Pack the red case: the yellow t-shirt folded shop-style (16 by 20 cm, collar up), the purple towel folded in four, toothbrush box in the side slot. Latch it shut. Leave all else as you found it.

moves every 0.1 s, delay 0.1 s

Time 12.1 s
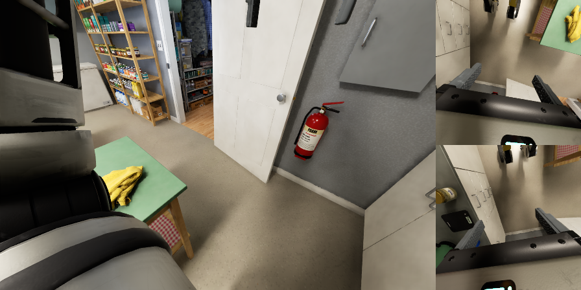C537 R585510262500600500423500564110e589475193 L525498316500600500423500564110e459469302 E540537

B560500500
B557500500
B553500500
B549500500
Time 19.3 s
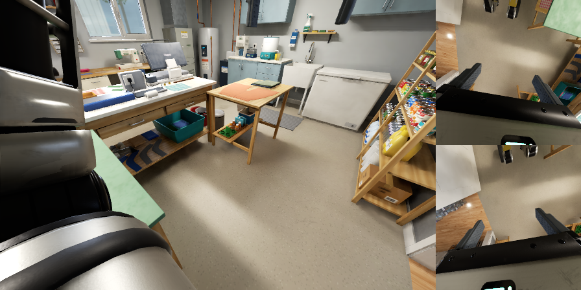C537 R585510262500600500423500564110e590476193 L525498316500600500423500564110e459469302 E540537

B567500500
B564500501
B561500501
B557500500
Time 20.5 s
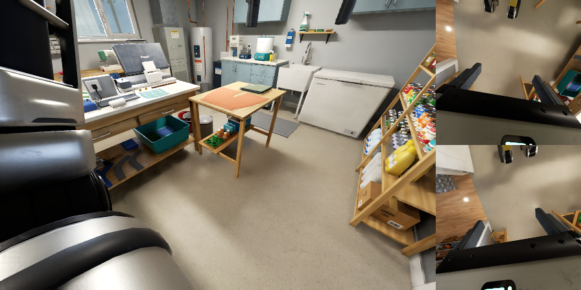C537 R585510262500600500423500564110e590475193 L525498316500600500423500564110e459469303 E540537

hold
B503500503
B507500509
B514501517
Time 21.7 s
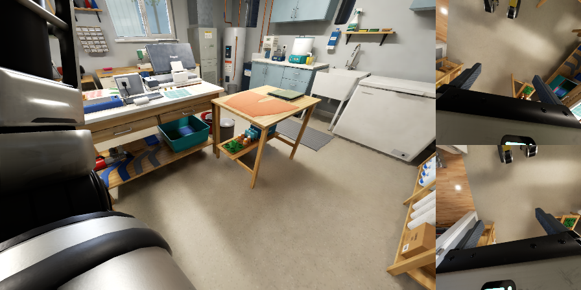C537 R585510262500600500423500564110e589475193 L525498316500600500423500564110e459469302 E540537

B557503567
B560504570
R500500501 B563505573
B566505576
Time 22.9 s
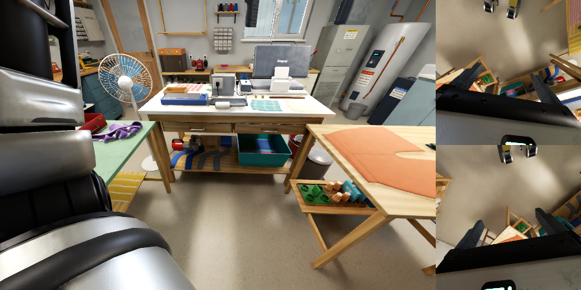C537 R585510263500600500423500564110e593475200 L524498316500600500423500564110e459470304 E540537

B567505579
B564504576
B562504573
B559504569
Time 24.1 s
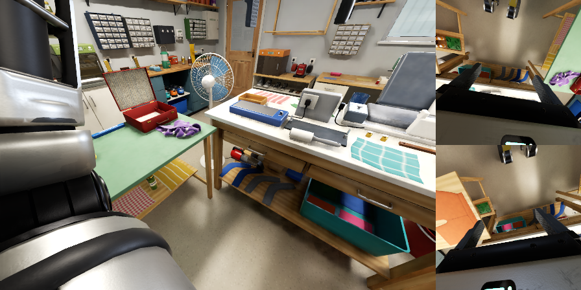C537 R585510262500600500423500564110e591475196 L525498316500600500423500564110e458469303 E540537

B518500521
B512500513
L500499498 B506500507
hold
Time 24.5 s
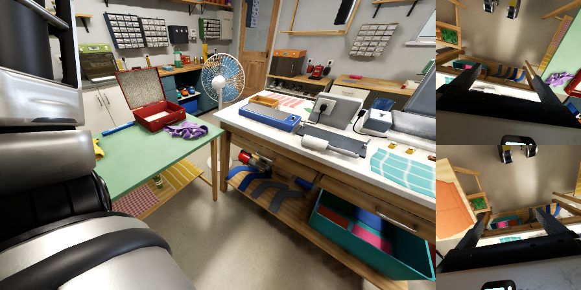C537 R585510262500600500423500564110e589475193 L525499316500600500423500564110e459469302 E540537

hold
hold
hold
hold
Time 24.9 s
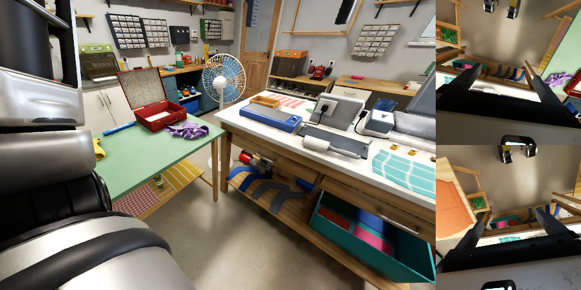C537 R585510262500600500423500564110e590476193 L525498316500600500423500564110e459469302 E540537

hold
hold
B503500500
B510500500
B516500500
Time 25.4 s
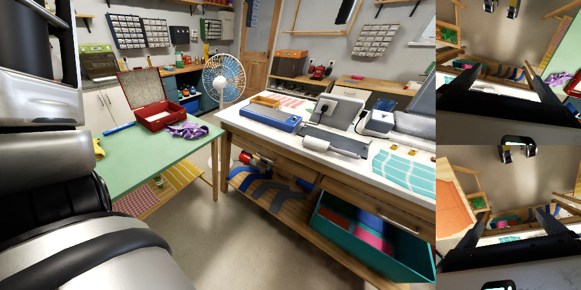C537 R585510262500600500423500564110e590476194 L525498316500600500423500564110e460470303 E540537

B513500500
B506500502
B503500507
B506500514
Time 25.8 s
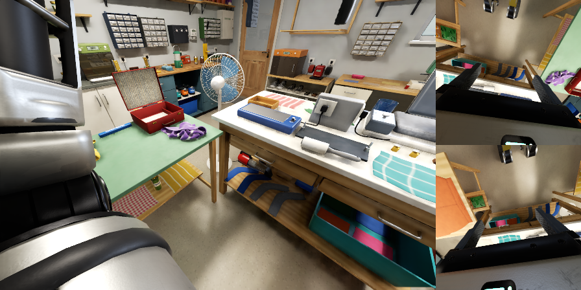C538 R585510262500600500423500564110e589475193 L525499316500600500423500564110e458469302 E540537

B510500521
B514500527
B518501534
B521501540
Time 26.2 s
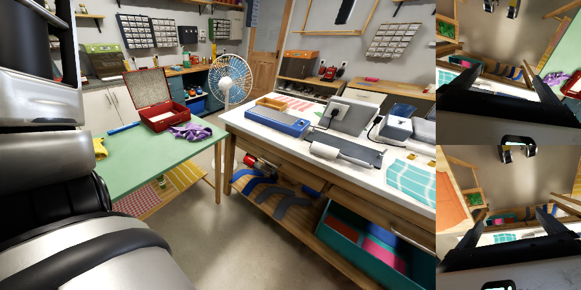C537 R585510262500600500423500564110e589476193 L525498316500600500423500564110e459469302 E540537

R500500502 L499500501 B524501546
B527501552
B529502557
B532502562
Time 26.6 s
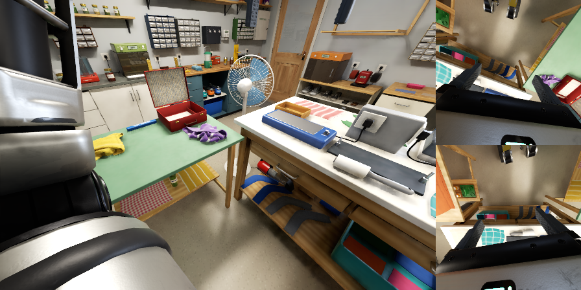C537 R585510263500600500423500564110e591475197 L524498316500600500423500564110e458469303 E540537

R499500501 B534502566
B536502570
B538502573
L499500501 B539503576
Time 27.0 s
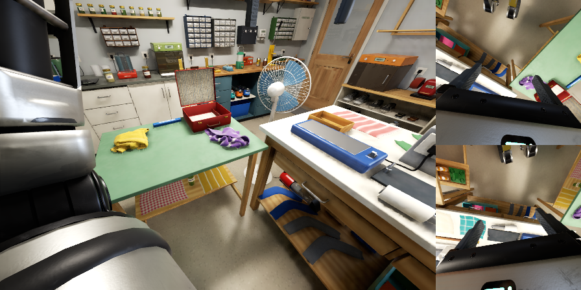C537 R585510263500600500423500564110e592475198 L524498316500600500423500564110e458469303 E540537

B540503579
B541503581
B542503582
B543504582
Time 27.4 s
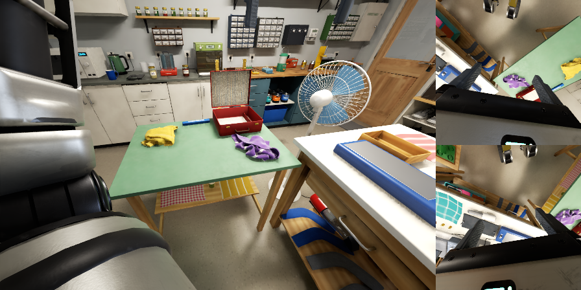C537 R585510263500600500423500564110e589475194 L524498316500600500423500564110e458470302 E540537

B543504583
B542503582
B541503581
B540503579
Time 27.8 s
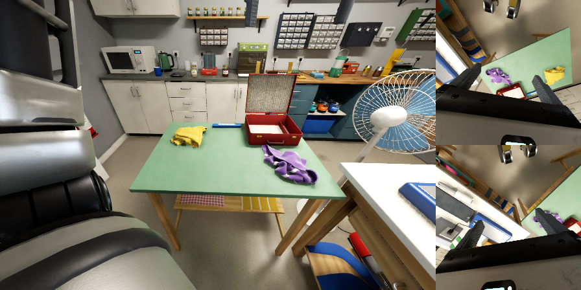C537 R585510263500600500423500564110e592475198 L524498316500600500423500564110e457470303 E540537

B539503577
B538502574
B537502571
B535502568
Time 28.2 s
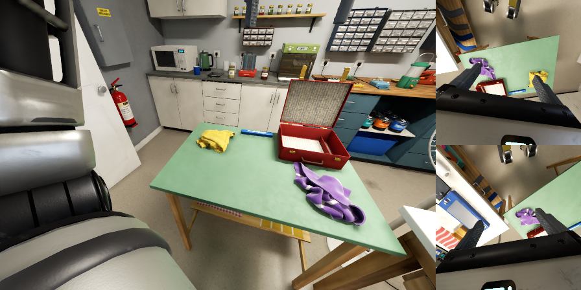C537 R585510263500600500423500564110e589475193 L524498316500600500423500564110e458470302 E540537

B532502563
B530502558
B527501553
B524501548
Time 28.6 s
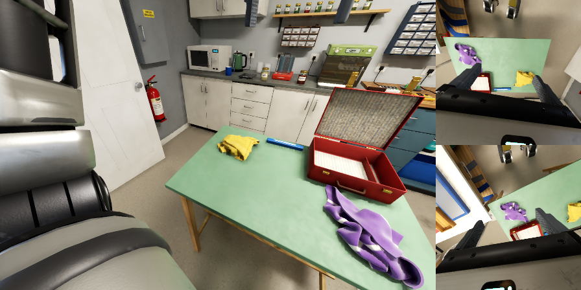C537 R585510263500600500423500564110e591475196 L524498316500600500423500564110e458470303 E540537

R500500499 L500500499 B521501542
L500500499 B519501535
B515500529
B511500523
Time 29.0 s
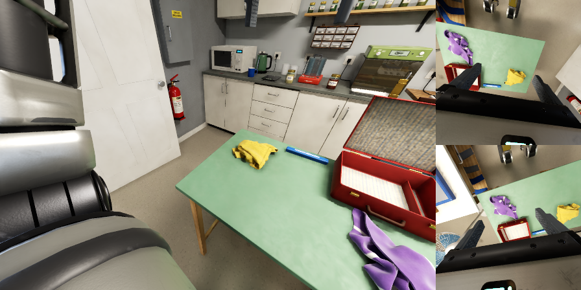C537 R585510263500600500423500564110e590475193 L524498316500600500423500564110e459470302 E540537

B508500516
R500499498 L500500499 B505500509
R500500499
hold
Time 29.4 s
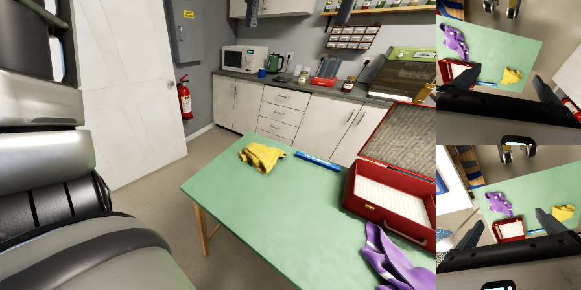C537 R585510262500600500423500564110e590476193 L525499316500600500423500564110e459470302 E540537

hold
hold
hold
hold
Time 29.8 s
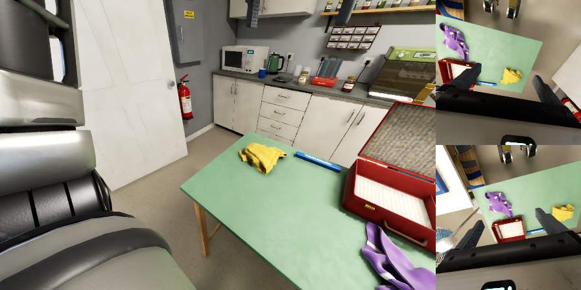C537 R585510262500600500423500564110e590476193 L525498316500600500423500564110e459470302 E540537

hold
E494502
E474508
E442517
E411526
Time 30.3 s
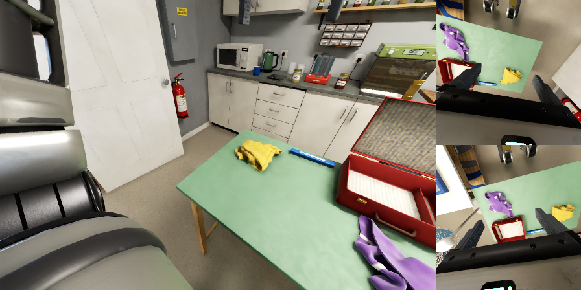C539 R581509271500600500418500557110e593475202 L516498318500600500417500556110e452469298 E535539

E390532
E386533
E400528
E430519
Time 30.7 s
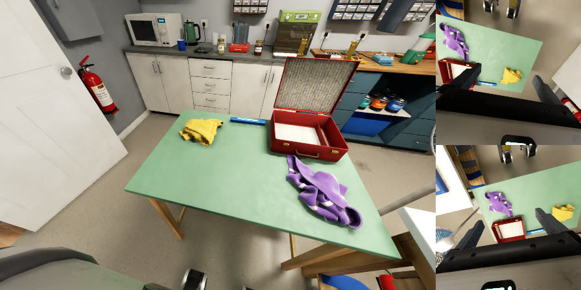C547 R553507304500600500401500513110e594472249 L473495317500600500401500513110e425466270 E507547

hold
hold
hold
hold
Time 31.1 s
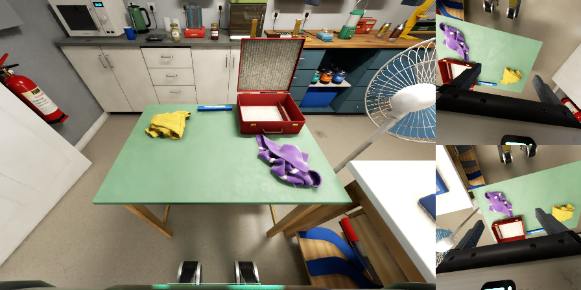C549 R543506311500600500400500500110e591471261 L462494314500600500400500500110e421465261 E500549

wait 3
B500500504
B500500513
B500500526
R499500500 L499500500 B500500540
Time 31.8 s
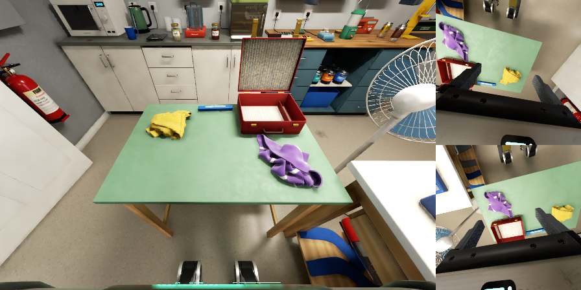C549 R543506311500600500400500500110e591471261 L462494314500600500400500500110e420465260 E500549

B500500551
B500500560
R499500500 L499500499 B500500567
B500500571
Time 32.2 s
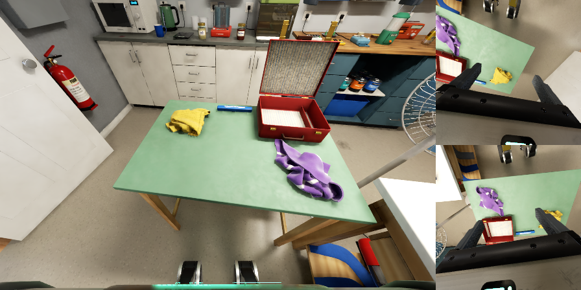C549 R543506311500600500400500500110e591471261 L462494314500600500400500500110e420465260 E500549

L499500500 B500500573
B500500573
B500500570
B500500565
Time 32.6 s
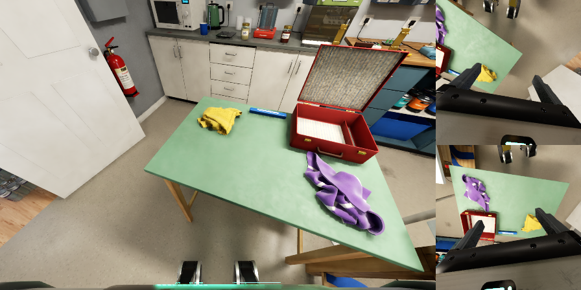C549 R543506311500600500400500500110e590471264 L462494313500600500400500500110e419465258 E500549

B500500557
B500500547
L501500500 B500500535
R501500500 B500500522
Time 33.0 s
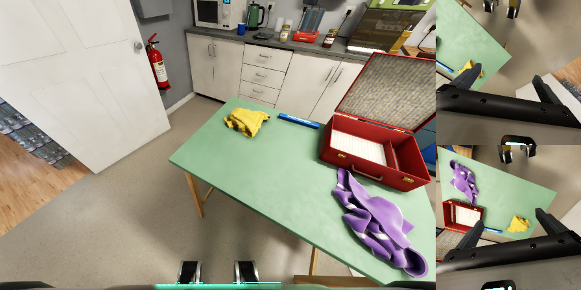C549 R543506311500600500400500500110e590471262 L462494313500600500400500500110e420465260 E500549

B501500510
L502500500 B508500502
R501500500 B522500499
B535500499
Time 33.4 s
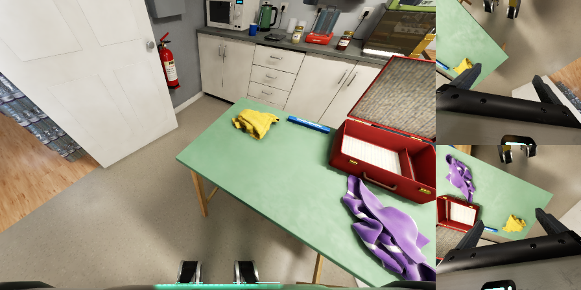C549 R543506311500600500400500500110e591471262 L462494313500600500400500500110e420465261 E500549

B539500500
B532500501
B516500500
L500498496 B504500495
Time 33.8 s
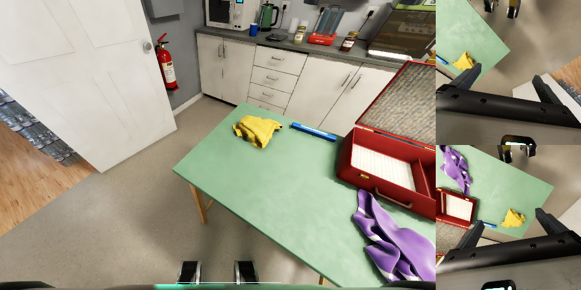C549 R543506311500600500400500500110e591471260 L462495314500600500400500500110e421465260 E500549

B502500484
B506500470
B510500457
R502501502 L501501502 B514499447
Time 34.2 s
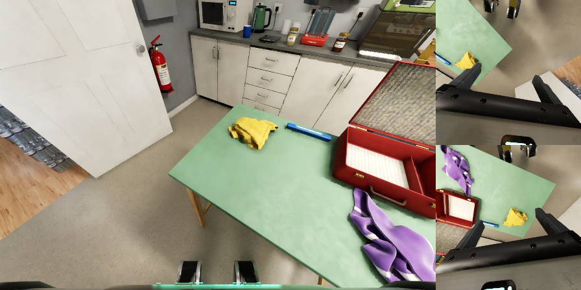C549 R543506311500600500400500500110e592471260 L462494314500600500400500500110e421465263 E500549

B516499438
B518499432
L501500501 B519499428
R500500500 B519499426
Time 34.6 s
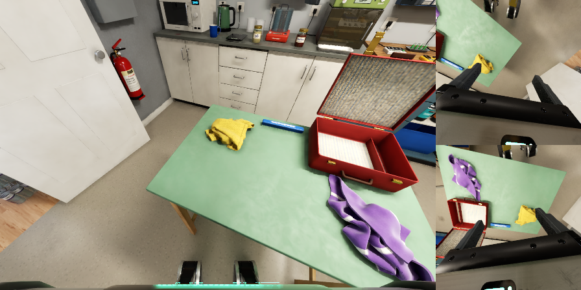C549 R543506311500600500400500500110e592471260 L462494314500600500400500500110e422465264 E500549

B518499428
B517499432
B515499439
B513499447
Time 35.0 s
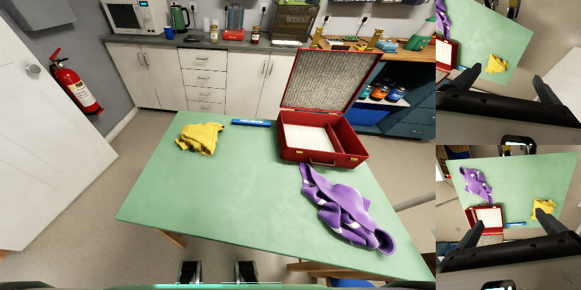C549 R543506311500600500400500500110e591472261 L462494314500600500400500500110e421465261 E500549

B511499458
B508500470
R499500500 L499500499 B504500484
R498500500 L498500499
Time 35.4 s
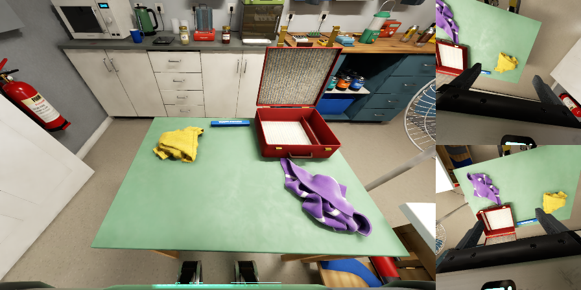C549 R543506311500600500400500500110e591471261 L462494314500600500400500500110e421465261 E500549

hold
hold
R500500500 L500500500
hold
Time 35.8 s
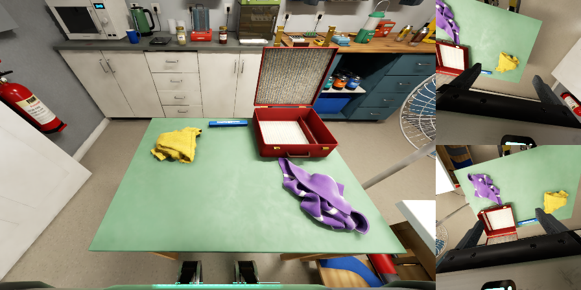C549 R543506311500600500400500500110e591471261 L462494314500600500400500500110e421465261 E500549

hold
R500502500 L500502500
R500507500e500507500 L500507500e500507500
R500514500e500515500 L500514500e501515500
R500521500e500520500 L500521500e500520500
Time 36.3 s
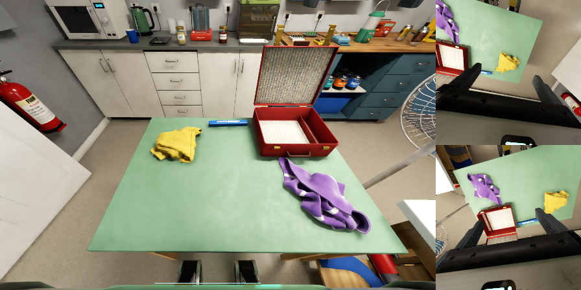C549 R543506311500600500400500500110e591472261 L462495314500600500400500500110e420465261 E500549

R500526500e502522501 L500526500e497522500
R500525500e502522501 L500525500e498522500
R500522500e500521500 L500522501e499521500
R500519500e499520500 L500519500e501520500
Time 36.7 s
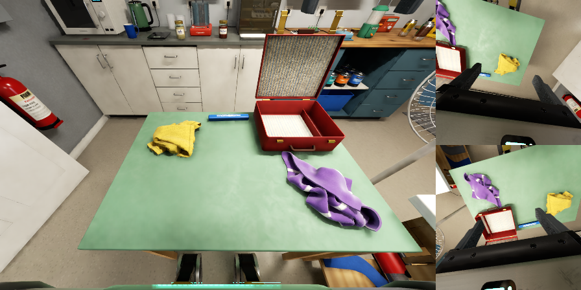C549 R543508311500600500400500500110e592471261 L462496314500600500400500500110e420465261 E500549

R500519500e500520500 L500520500e500520500
R500519500e500520500 L500519500e500520500
R500519500e500520500 L500518500e501520500
R500515500e498519499 L500515500e503519500
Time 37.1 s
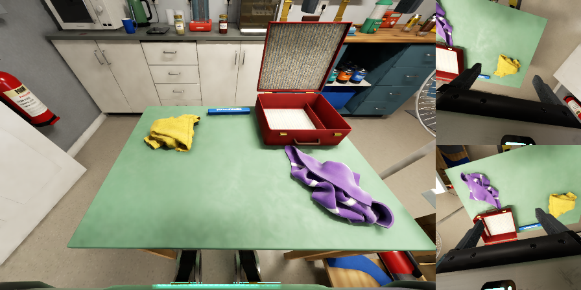C549 R543507311500600500400500500110e592472262 L462496314500600500400500500110e420466261 E500549

R500508500e497512499 L500509500e503513500
hold
hold
L500500500
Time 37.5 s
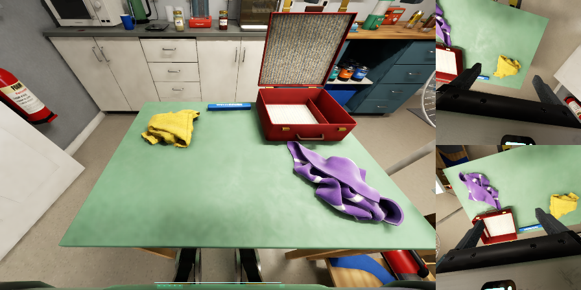C549 R543506311500600500400500500110e591471261 L462494314500600500400500500110e421465261 E500549

hold
R500501500500500500460 L500500500500500500460
R500502500500502500460 L500502501500498500460
R500503501500505500468e502503503 L499505502500495500460e497503503
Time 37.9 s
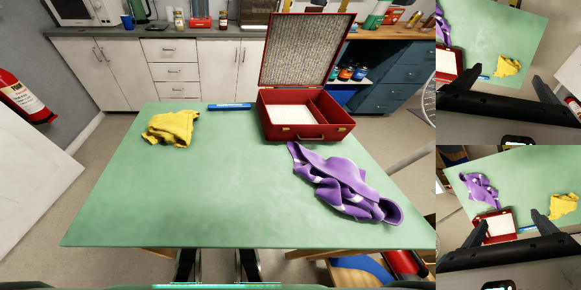C549 R543506311500600500400500501070e591471261 L462494314500600500400500499077e421465261 E500549

R500505502500509500500e504505505 L499509505500491500483e495505506
R500508502500512500500e504504504 L499512507500488500500e494506508
R500510502500515500500 L499514508500485500500e493508510
R500510502500517500500 L498516508500482500500e494506508
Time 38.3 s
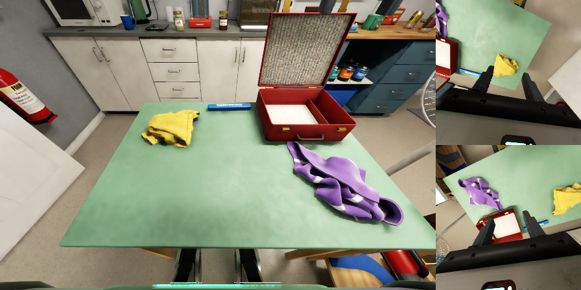C549 R543509312500600500402500519060e592473263 L461499316500600500402500481060e418468264 E500549

R500510502500518500500e504505504 L498517509500482500500e495506507
R500511501500519500500 L499516510500482500500e495507509
R501512502500519500500 L499516510500482500500
R500511502500518500500e504505504 L499517509500482500500
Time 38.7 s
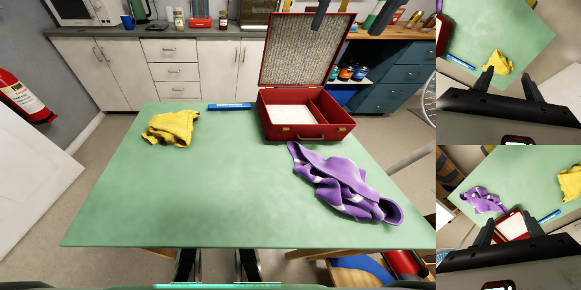C549 R543514313500600500411500546060e593474263 L461507321500600500411500454060e416471267 E500549

R500511502500518500500e505508506 L499517509500482500500e498505505
R500512502500518500500 L499517510500482500500e496507509
R499511502500518500500e503503502 L499517510500481500500
R499511502500518500500e505507505 L499516509500481500500
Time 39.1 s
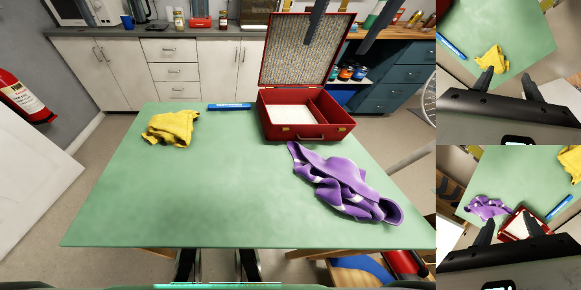C549 R543519314500600500427500569060e595476265 L460514325500600499428500431060e416473270 E500549

R501512502500518500500 L500516510501482500500e497508509
R500511502500518500500 L500517510501482500500e496509510
R499511502500518501500 L499517510500482499500
R499512501500517501500e505507504 L500516510500482498500
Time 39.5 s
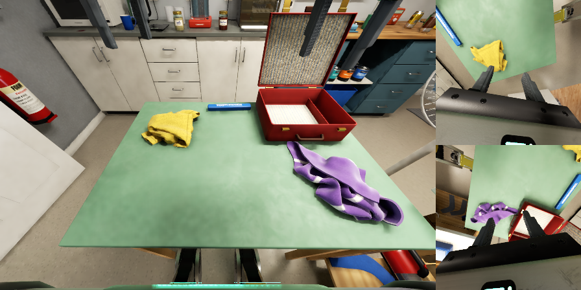C549 R543524314500600500446500584060e596477266 L460521329500600500447500415060e415475273 E500549

R499512501500516501500e506508506 L501516511500482497500e495510509
R499512502500515502500 L501517511500482497500e494511510
R498512502500515502500 L500517510500482497500
R498512501500515501500e504507505 L501517510500482497500e495510507
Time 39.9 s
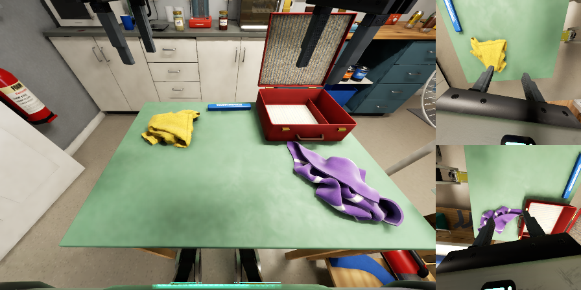C549 R542529315498600500469499595060e598479267 L461528333504600500473501404060e414478277 E500549

R497512501500515501500e504508506 L501516511500482497500e494512508
R496512502500515502500 L501517511500482497500
R496512502500514502500 L501517511501483497500
R497512502500515502500 L500516511501483497500e495510506
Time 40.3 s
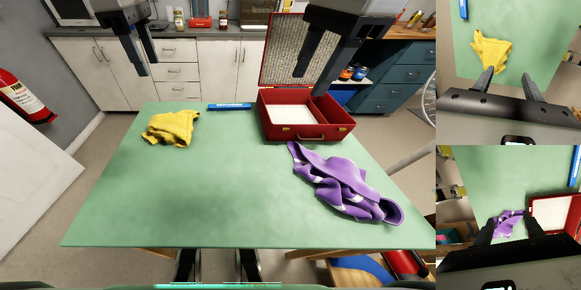C549 R541535316495600501494499600060e599482269 L461536339509600503504502400060e412483280 E500549

R496513502500515502500 L500516511500482496500e494512507
R495512501500515502500 L501517511500482496500
R496511501500515501500 L501516511500482497500
R496512502500515501500e501505506 L500516511500482497500
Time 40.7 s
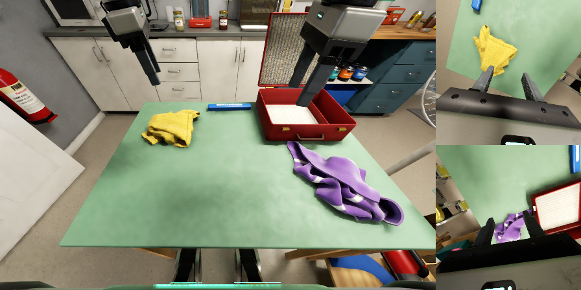C549 R539540317493600502518499598060e598482270 L461544344513599505531501405060e411487283 E500549

R495512502500515502500e502507507 L500516512501482497500e496510506
R495511502500515502500 L500516512501482497500e495511506
R495511502500514501500 L501515511502482497500
R495511502501514501500 L501515511504482497500
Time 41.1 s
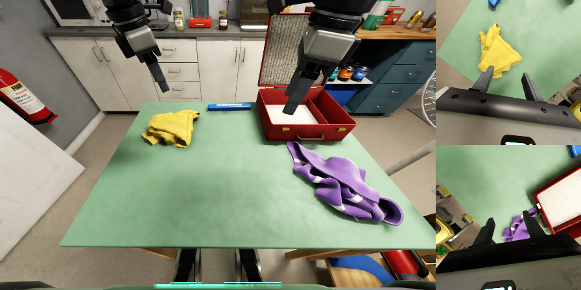C549 R537546317492600504540500592060e598483272 L461551349515598511556500417060e410491285 E500549

R495511502501515501500 L501515512504483498500e497509504
R494510502501515501500e500504504 L501515512504483498500e498509505
R494510502502515501500e501506506 L502515512504482498500e501505504
R494511502502515502500e498501504 L503514512505482498500e501506505
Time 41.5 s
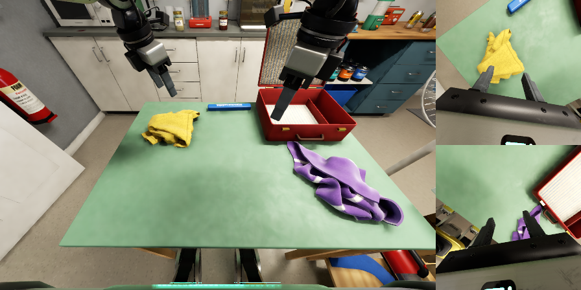C549 R534550318492599508560499580060e597484273 L462558354514597521577503436060e410493287 E500549

R493510502501514502500 L502515512505482497500e501507505
R492510502501514501500 L502515512504483497500e503507506
R492510502501515501500 L503514512504483498500e504508507
R492510502501515501500 L503513512504482498500e505507507
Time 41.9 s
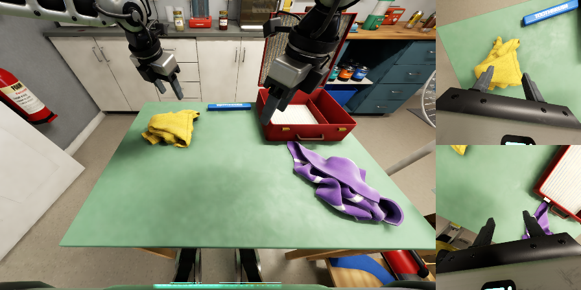C549 R531554319492599511574499567060e595483274 L463563359511595529590503456060e410496289 E500549

R492510502501515501500e494502508 L503514512504482497500
R492510502501515501500e495505509 L503514512505482497500e508506508
R492509502501514501500 L503513511504483498500e507508508
R492508502501512501500 L502512509503485498500e508506507
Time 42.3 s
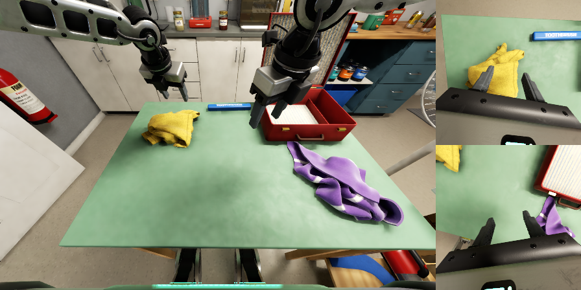C549 R527559320493599514589499546060e590483278 L464570365505592538599501485060e414500293 E500549

R494507501501510501500 L502509508503487498500e509504506
R495505501501508501500 L502507506503490499500e506505505
R497502501501505500500 L501504504502495500500
R499501500
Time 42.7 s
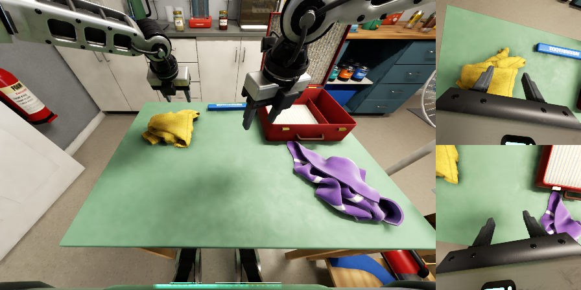C549 R525561321494598516594500535060e587482279 L465573367500591542600500499060e416501295 E500549

hold
hold
R499500500500499501490 L500500500500500500490
R495502501500497501500 L501501501
R490506503501495501500 L502503502499501500500
